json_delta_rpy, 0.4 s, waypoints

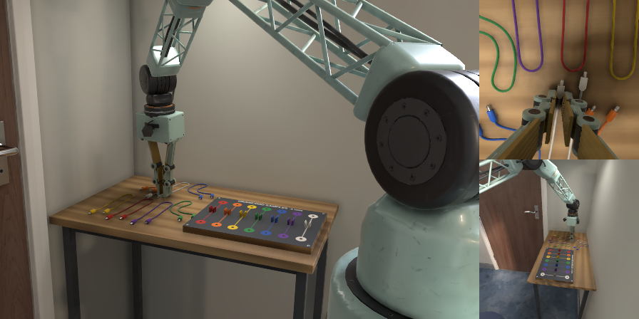R 751 -671 827, -1 -8 -100, 99 -15 0, 10. Base. Camera 85 531 1284, 32 -91 -25, -94 -34 3

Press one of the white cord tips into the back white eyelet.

{"arm": {"position": {"x": -1.9, "y": -17.5, "z": 21.3}, "rotation": {"roll": -1.8, "pitch": 0.4, "yaw": 0.0}, "grip": 0.03}, "base": {"forward": 0.0, "left": -0.2, "turn_left": 0.0}}
